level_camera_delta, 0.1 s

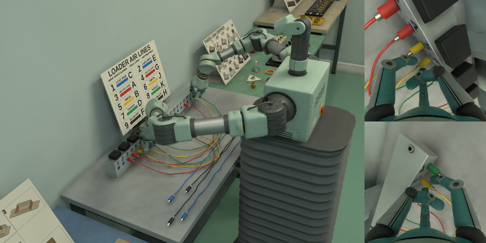R 3 1104 1957, -34 93 17, 83 38 -41, 29, tips 0 29 103, 17 9 146, -17 9 147. L -231 1108 1536, -32 93 19, -80 -37 47, 35, tips 0 -28 101, 17 -18 143, -17 -17 144. Base. Camera 1160, -3 54 84, 100 5 0

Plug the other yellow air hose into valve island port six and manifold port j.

R509502496500503499501i501501501m500500499 L508499495499498499493t500500500i500508502m500507503 B500500500
